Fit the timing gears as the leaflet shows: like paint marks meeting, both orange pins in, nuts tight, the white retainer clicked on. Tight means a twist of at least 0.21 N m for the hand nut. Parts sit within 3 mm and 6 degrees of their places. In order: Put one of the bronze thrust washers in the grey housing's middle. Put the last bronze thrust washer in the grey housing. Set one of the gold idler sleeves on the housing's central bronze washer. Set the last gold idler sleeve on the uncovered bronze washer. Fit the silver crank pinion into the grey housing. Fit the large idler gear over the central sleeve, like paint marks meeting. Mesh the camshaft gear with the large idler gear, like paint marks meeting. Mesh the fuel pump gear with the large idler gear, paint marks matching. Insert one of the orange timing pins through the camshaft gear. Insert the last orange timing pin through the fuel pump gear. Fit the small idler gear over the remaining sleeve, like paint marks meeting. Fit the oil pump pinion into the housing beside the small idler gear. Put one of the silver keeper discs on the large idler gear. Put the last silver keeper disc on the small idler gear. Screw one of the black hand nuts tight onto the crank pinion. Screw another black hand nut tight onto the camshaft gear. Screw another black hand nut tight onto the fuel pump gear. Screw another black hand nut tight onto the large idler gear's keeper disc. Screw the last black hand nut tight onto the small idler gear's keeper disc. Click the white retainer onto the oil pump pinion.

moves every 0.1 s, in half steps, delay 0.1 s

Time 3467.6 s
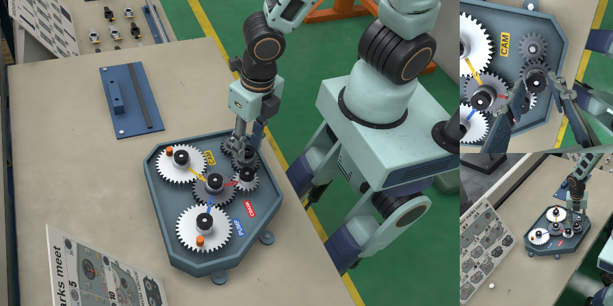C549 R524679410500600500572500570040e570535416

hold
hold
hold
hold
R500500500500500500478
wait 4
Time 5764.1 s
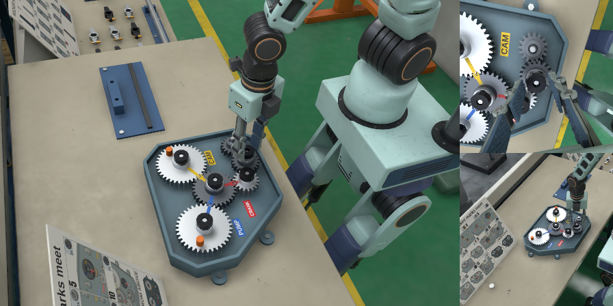C549 R524679410500600500572500570040e570534417

hold
hold
hold
R500500500500500500478
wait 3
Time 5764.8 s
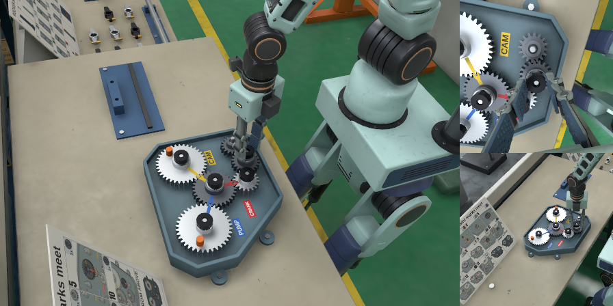C549 R524679410500600500572500570032e570534417

hold
hold
hold
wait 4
R500500500500500500515
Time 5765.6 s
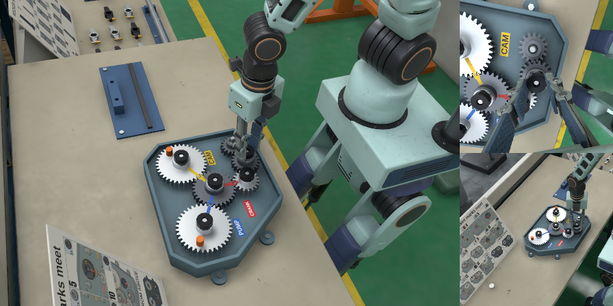C549 R524679410500600500572500570031e570534417

R500500500500500500509
hold
hold
hold
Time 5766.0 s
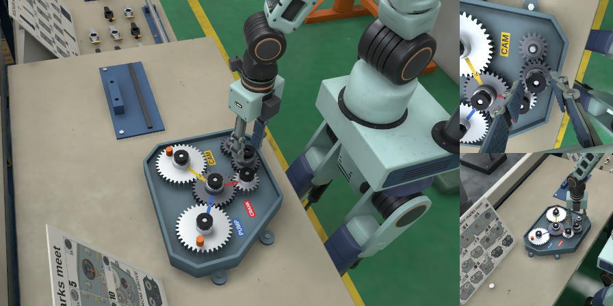C549 R524679410500600500572500570047e570534417

hold
hold
hold
hold
